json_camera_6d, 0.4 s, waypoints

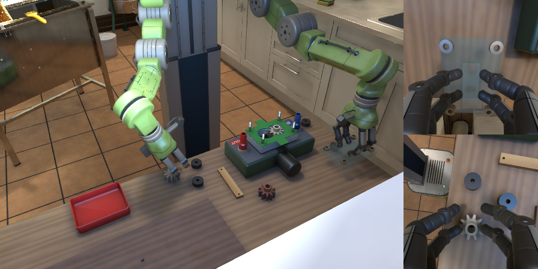R -78 86 929, 33 58 74, 59 49 -64, 30, tips 18 -23 147, 18 23 146, -18 23 146, -18 -23 146. L 443 34 938, 3 79 62, -46 -54 71, 24, tips 18 20 146, 18 -20 146, -18 -20 146, -18 19 146. Base. Camera 1548, -3 -79 -61
{"right": {"position": [-0.078, 0.086, 0.929], "rotation": [0.739, -0.648, 0.184, 0.588, 0.489, -0.644], "gripper": 0.030, "thumb": [0.018, -0.023, 0.147], "index": [0.018, 0.023, 0.146], "middle": [-0.018, 0.023, 0.146], "ring": [-0.018, -0.023, 0.146]}, "left": {"position": [0.443, 0.034, 0.938], "rotation": [-0.889, 0.301, -0.345, -0.457, -0.538, 0.709], "gripper": 0.024, "thumb": [0.018, 0.020, 0.146], "index": [0.018, -0.020, 0.146], "middle": [-0.018, -0.020, 0.146], "ring": [-0.018, 0.019, 0.146]}, "base": [0.000, 0.000, 0.000]}

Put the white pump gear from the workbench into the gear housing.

{"right": {"position": [-0.078, 0.091, 0.933], "rotation": [0.740, -0.647, 0.184, 0.587, 0.488, -0.646], "gripper": 0.027, "thumb": [0.018, -0.020, 0.147], "index": [0.018, 0.021, 0.146], "middle": [-0.018, 0.021, 0.146], "ring": [-0.018, -0.021, 0.146]}, "left": {"position": [0.442, 0.033, 0.938], "rotation": [-0.889, 0.307, -0.341, -0.457, -0.533, 0.712], "gripper": 0.009, "thumb": [0.018, 0.014, 0.143], "index": [0.018, -0.009, 0.142], "middle": [-0.018, -0.008, 0.142], "ring": [-0.018, 0.008, 0.142]}, "base": [0.000, -0.001, 0.000]}
